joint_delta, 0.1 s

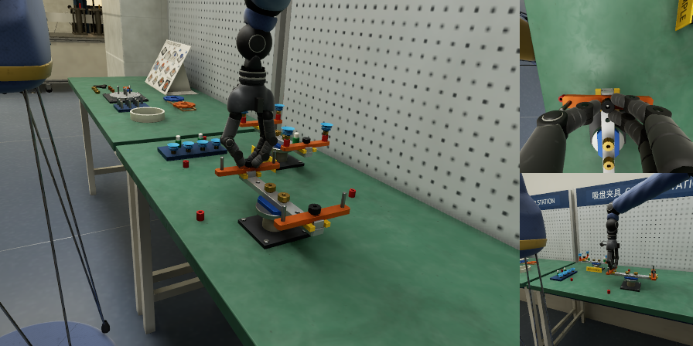R joints 92 53 -112 127 -73 -11 165, 560 -282 129, 0 0 -100, 100 -6 0, 12, tips 0 -20 177, 15 17 179, -15 14 178. Torso joints 832. Base. Camera 152 -1046 446, 46 80 -38, 88 -48 6

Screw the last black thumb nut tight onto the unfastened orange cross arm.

R505497496501498500401504t500497499i500502499m500503499 T499 B500500500
